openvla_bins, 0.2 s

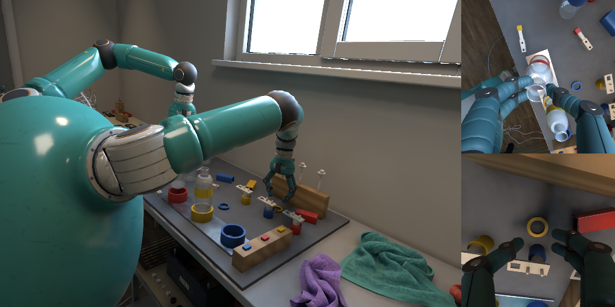R 173 152 992, -7 95 29, 82 22 -52, 39, tips 0 -29 144, 12 27 146, -12 27 146. L -175 -35 941, -15 90 41, 94 0 35, 18, tips 0 18 145, 12 -16 146, -12 -18 146. Base. Camera 510, 8 -95 -31

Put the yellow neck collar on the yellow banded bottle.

128 128 128 128 128 128 103 128 123 129 128 132 128 128 133 128 131 134 127 128 130 130 6 128 128 128 128 128 128 128 128 128 128 128 128
